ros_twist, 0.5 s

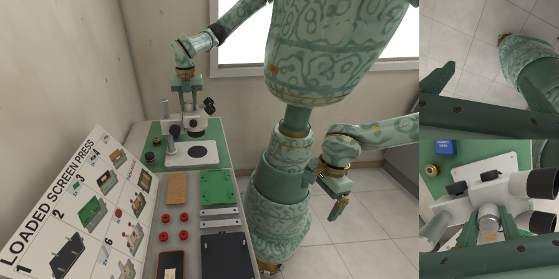R 439 -75 997, 0 1 -100, -98 19 0, 34. L 138 338 847, 0 0 -100, 0 -100 0, 110. Base. Camera 536 637 1340, -20 -80 -57, -97 25 -2

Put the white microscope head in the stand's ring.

right_twist: {linear: {x: 0.003, y: 0.001, z: 0.005}, angular: {x: 0.00, y: 0.00, z: 0.00}}
right_gripper: {position: 0.024}
left_twist: {linear: {x: 0.000, y: 0.000, z: 0.000}, angular: {x: 0.00, y: 0.00, z: 0.00}}
left_gripper: {position: 0.110}
cmd_vel: {linear: {x: 0.000, y: 0.000}, angular: {z: 0.000}}
